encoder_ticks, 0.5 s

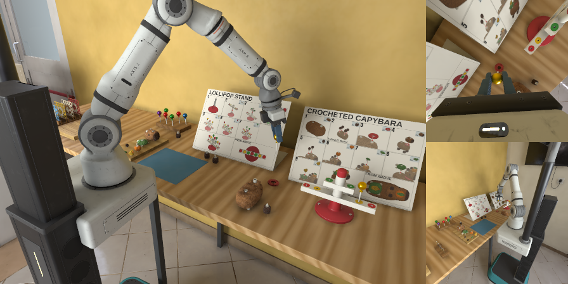R joints 43 30 102 -2 33 11, 492 -405 200, 17 -19 -97, -78 -62 -2, 24. Torso joints 558. Base. Camera -457 -675 631, 79 45 -43, 49 -87 -1
2534,2392,3205,2021,2425,2168,24,558,0,0,2048

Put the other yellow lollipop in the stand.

2652,2486,3070,2045,2465,2095,0,558,0,0,2048
